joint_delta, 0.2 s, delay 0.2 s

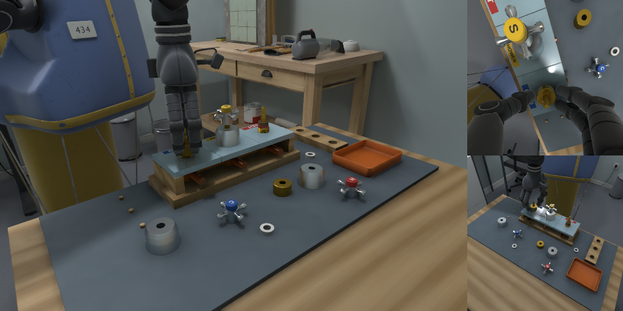R joints 127 36 -123 134 -63 14 -133, 556 -161 935, 0 0 -100, 72 -70 0, 36, tips 0 -30 176, 15 29 178, -15 29 178. Torso joints 596. Camera 941 -592 1165, -48 76 -43, 85 52 -3

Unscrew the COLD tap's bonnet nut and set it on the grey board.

R491506513498490501954501t500500500i500500500m500500500
